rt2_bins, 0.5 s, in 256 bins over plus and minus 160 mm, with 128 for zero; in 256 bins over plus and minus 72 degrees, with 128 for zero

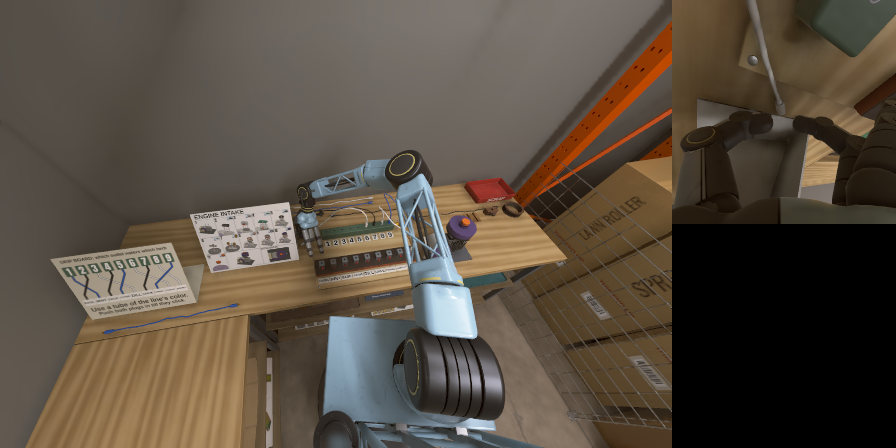R 629 407 39, -35 15 -93, -76 -62 19, 23, tips 0 -26 157, 30 123 158, 0 21 158, -30 124 158. Base. Head 3 53. Camera 15 208 1004, 60 3 -80, 5 -100 0

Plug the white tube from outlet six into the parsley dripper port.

0 128 128 103 129 129 133 212 128 128 129 128 129 126 128 131 130 128 129 127 128 128 128 128 128
